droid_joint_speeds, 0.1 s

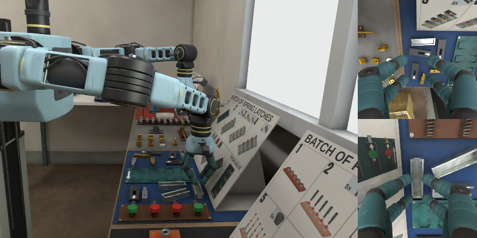R joints 88 26 -105 81 -89 74 54, 523 -110 51, 0 0 -100, -100 -1 0, 15, tips 19 -16 131, 19 15 131, -19 15 131, -19 -15 131. L joints 94 45 -88 94 -87 94 -41, 506 197 189, 0 0 -100, 0 -100 0, 29, tips 19 23 131, 19 -23 131, -19 -23 131, -19 23 131. Torso joints 665. Base. Camera 371 -888 419, 11 97 -24, 99 -10 4

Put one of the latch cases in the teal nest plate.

[-0.04, 0.01, -0.04, 0.04, -0.11, -0.10, 0.15, 0.87, 0.000, 0.000, 0.000, 0.000, 0.000, 0.000, 0.000, 0.000, 0.000, 0.000, 0.000, 0.000, 0.00, 0.00, 0.00, 0.00, 0.00, 0.00, 0.00, 0.74, 0.000, 0.000, 0.000, 0.000, 0.000, 0.000, 0.000, 0.000, 0.000, 0.000, 0.000, 0.000, 0.000, 0.000, 0.000, 0.00]
